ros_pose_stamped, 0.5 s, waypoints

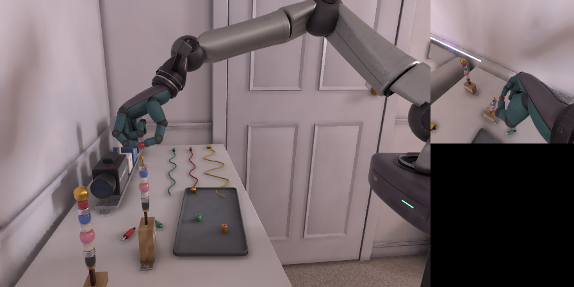R 655 30 228, -11 41 -90, 97 25 0, 2, tips 18 34 106, 18 58 108, 7 44 67, -10 41 60, -22 40 54. Base. Camera 507 572 401, 1 -96 -28, -100 -1 0
pose: {position: {x: 0.6546, y: 0.0296, z: 0.2280}, orientation: {x: -0.597, y: -0.772, z: -0.133, w: 0.173}}
gripper: {position: 0.0023}
thumb: {thumb_x: 0.0178, thumb_y: 0.0338, thumb_z: 0.1059}
index: {index_x: 0.0183, index_y: 0.0579, index_z: 0.1078}
middle: {middle_x: 0.0068, middle_y: 0.0443, middle_z: 0.0673}
ring: {ring_x: -0.0098, ring_y: 0.0410, ring_z: 0.0597}
little: {little_x: -0.0216, little_y: 0.0402, little_z: 0.0544}
base: {forward: 0.0000, left: 0.0000, turn_left: 0.000}

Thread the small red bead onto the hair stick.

pose: {position: {x: 0.6503, y: 0.0461, z: 0.2261}, orientation: {x: -0.596, y: -0.772, z: -0.133, w: 0.173}}
gripper: {position: 0.0000}
thumb: {thumb_x: 0.0178, thumb_y: 0.0350, thumb_z: 0.1051}
index: {index_x: 0.0187, index_y: 0.0556, index_z: 0.1066}
middle: {middle_x: 0.0068, middle_y: 0.0438, middle_z: 0.0676}
ring: {ring_x: -0.0099, ring_y: 0.0407, ring_z: 0.0598}
little: {little_x: -0.0212, little_y: 0.0402, little_z: 0.0545}
base: {forward: -0.0001, left: 0.0001, turn_left: 0.000}
